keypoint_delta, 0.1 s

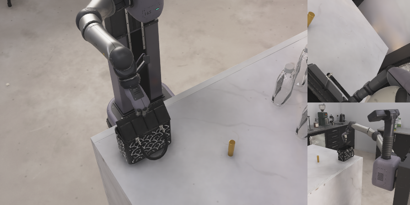R -94 1164 908, -5 100 8, 50 10 -86, 0, tips 12 30 105, 14 46 106, 5 38 53, -8 36 47. Camera 2324, -4 77 63, 100 5 0

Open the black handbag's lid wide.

R494494509496500505514500474t500486499i499520499m500499504r500498505
